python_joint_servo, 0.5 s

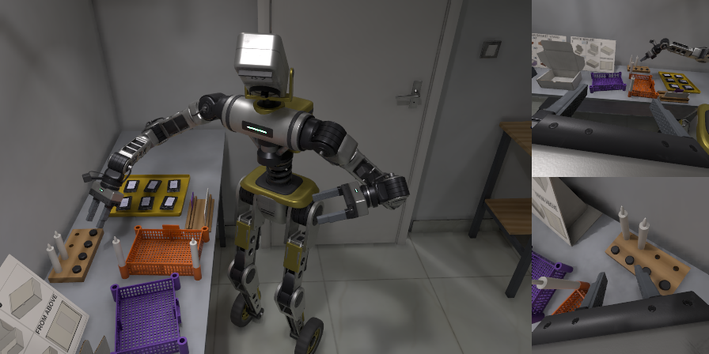R joints 14 59 -16 108 -139 64 33, 509 -386 153, 64 -6 -77, -10 -99 -1, 49. L joints -30 36 64 132 -55 83 -53, 274 310 345, 56 -79 -27, -83 -54 -14, 110. Torso joints 472. Base. Camera 1125 687 1070, -70 -45 -56, -54 84 -1
right.servo_j([0.244, 1.024, -0.276, 1.885, -2.430, 1.125, 0.575])
right.gripper.move(0.049)
left.servo_j([-0.531, 0.625, 1.126, 2.303, -0.967, 1.446, -0.933])
left.gripper.move(0.110)
torso.move(0.472)
base.move(0.000, 0.000, 0.000)

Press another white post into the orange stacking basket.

right.servo_j([0.525, 0.825, -0.366, 1.518, -2.646, 1.218, 0.673])
